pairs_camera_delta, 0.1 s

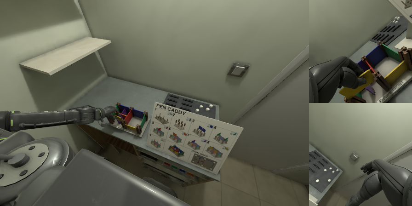R 429 -118 251, 0 66 75, 39 -69 61, 81, tips 13 -10 103, 18 89 104, 3 90 105, -11 90 102, -24 88 86. L -237 88 646, 13 58 80, -41 77 -49, 0, tips 13 -34 105, 19 -47 105, 5 -46 105, -9 -36 47, -18 -35 43. Base. Head 23 49. Camera 679, 0 -66 -75

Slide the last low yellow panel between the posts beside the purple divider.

R: position x=-1 y=-1 z=+0 rotation rx=+0.0 ry=+0.1 rz=+0.0 | L: position x=-2 y=-4 z=-3 rotation rx=-1.6 ry=+3.0 rz=-2.6 thumb thumb_x=+0 thumb_y=-16 thumb_z=-6 index index_x=-1 index_y=+8 index_z=-3 middle middle_x=-1 middle_y=+8 middle_z=-3 ring ring_x=+0 ring_y=+0 ring_z=+0 little little_x=+0 little_y=+0 little_z=+0 | base forward=+0 left=+0 turn_left=+0.0
